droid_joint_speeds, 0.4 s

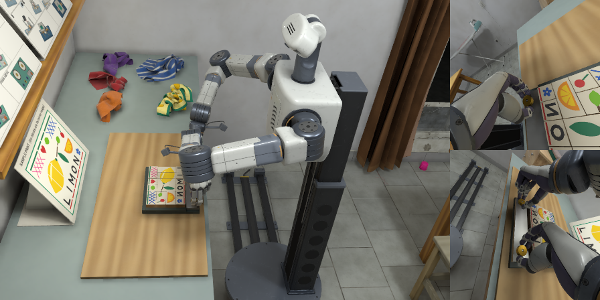R joints 59 53 -90 124 56 -44 8, 393 -87 857, -1 0 -100, 38 92 0, 25, tips 15 27 124, 24 67 126, 6 67 125, -11 43 56, -22 42 51. L joints 82 11 -113 100 88 -103 -164, 395 83 856, 0 0 -100, 24 -97 0, 25, tips 14 -26 124, 24 -66 125, 7 -67 125, -10 -43 56, -22 -42 51. Torso joints 728. Base. Camera 471 1316 2029, -11 -79 -61, -99 8 7

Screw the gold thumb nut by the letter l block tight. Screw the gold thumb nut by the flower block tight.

[0.33, -0.21, -0.16, -0.46, 1.53, -0.23, -2.21, 0.74, 0.000, 0.000, 0.000, 0.000, 0.000, 0.000, 0.000, -0.002, 0.000, 0.000, 0.000, 0.000, 0.000, 0.000, 0.000, -0.01, 0.15, 0.10, -0.30, 0.62, 0.24, 0.84, 0.74, 0.000, 0.000, 0.000, 0.000, 0.000, 0.000, 0.000, -0.002, 0.000, 0.000, 0.001, 0.005, 0.001, 0.002, 0.002, -0.002, 0.000, 0.000, 0.000]
